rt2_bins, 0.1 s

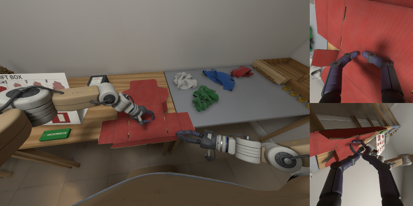R 269 -146 914, 49 78 -38, -55 62 56, 6, tips 0 -12 147, 0 11 147. L 412 -20 820, 4 -52 -85, -35 79 -50, 9, tips 0 10 143, 0 -16 146. Base. Head -7 51. Camera 94 -11 1373, 63 -8 -77, -12 -99 0

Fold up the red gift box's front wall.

0 117 141 120 132 127 132 255 128 128 128 128 128 128 128 128 128 128 128 128 191 128 129 128 128 128 128 128 128 128 128 128
